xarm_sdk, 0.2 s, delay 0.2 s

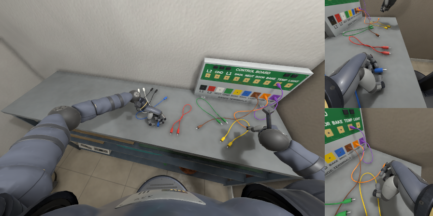R 379 -481 92, 57 0 -82, 0 -100 0, 13, tips 17 27 106, 17 67 108, 7 43 74, -10 40 66, -22 39 59. L 457 17 3, -57 -10 -82, -18 98 0, 13, tips 17 -27 107, 17 -67 107, 7 -45 70, -10 -40 61, -22 -40 56. Base. Head -2 52. Camera 125 -3 596, 62 -2 -79, -3 -100 0
right.set_servo_cartesian([378.8, -481.4, 92.4, 179.8, -34.9, 0.2])
right.set_gripper_position(115)
right.move_thumb(17.0, 27.3, 106.2)
right.move_index(17.2, 67.5, 107.9)
right.move_middle(6.6, 43.0, 73.6)
right.move_ring(-9.8, 40.1, 66.2)
right.move_little(-21.5, 38.7, 59.5)
left.set_servo_cartesian([457.2, 16.8, 2.6, 179.8, -35.1, -169.8])
left.set_gripper_position(118)
left.move_thumb(16.9, -27.5, 106.8)
left.move_index(17.4, -67.0, 107.2)
left.move_middle(6.5, -44.5, 70.1)
left.move_ring(-10.1, -40.0, 61.1)
left.move_little(-21.7, -39.8, 56.3)
base.move(0.0, 0.0, 0.0)
head.move(-1.9, 51.8)

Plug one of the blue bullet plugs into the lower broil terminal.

right.set_servo_cartesian([379.1, -481.4, 92.5, 179.8, -34.9, 0.2])
right.set_gripper_position(117)
right.move_thumb(17.7, 27.0, 106.2)
right.move_index(17.2, 67.1, 107.7)
right.move_middle(6.6, 43.2, 73.1)
right.move_ring(-9.8, 40.2, 66.0)
right.move_little(-21.3, 38.7, 59.5)
left.set_servo_cartesian([471.1, 19.6, 26.3, 179.8, -35.1, -169.8])
left.set_gripper_position(119)
left.move_thumb(16.8, -27.4, 106.7)
left.move_index(18.0, -67.4, 107.3)
left.move_middle(6.5, -43.6, 74.2)
left.move_ring(-10.1, -39.4, 65.3)
left.move_little(-21.2, -39.3, 59.2)
